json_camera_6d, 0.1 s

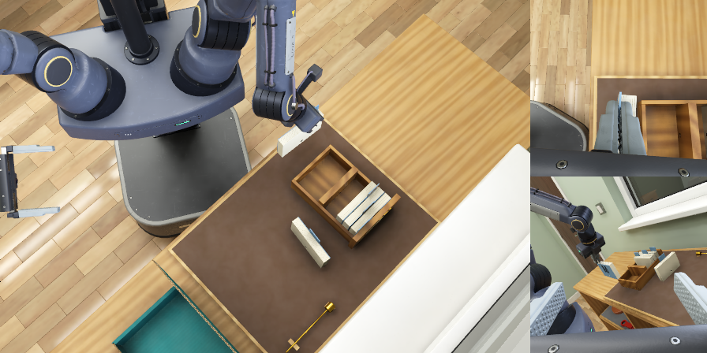R -423 6 1075, 99 -6 9, 6 100 7, 110. L 108 -152 1268, 41 -3 91, 63 73 -26, 1. Base. Camera 1369, 0 -33 -94
{"right": {"position": [-0.423, 0.006, 1.075], "rotation": [0.098, 0.062, -0.993, 0.058, 0.996, 0.068], "gripper": 0.110}, "left": {"position": [0.108, -0.152, 1.268], "rotation": [0.657, -0.685, -0.315, 0.635, 0.728, -0.258], "gripper": 0.001}, "base": [0.000, 0.000, 0.000]}

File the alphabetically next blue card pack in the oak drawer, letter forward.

{"right": {"position": [-0.423, 0.007, 1.074], "rotation": [0.099, 0.061, -0.993, 0.057, 0.996, 0.067], "gripper": 0.110}, "left": {"position": [0.114, -0.140, 1.260], "rotation": [0.485, -0.833, -0.266, 0.821, 0.538, -0.188], "gripper": 0.000}, "base": [0.000, 0.000, 0.000]}
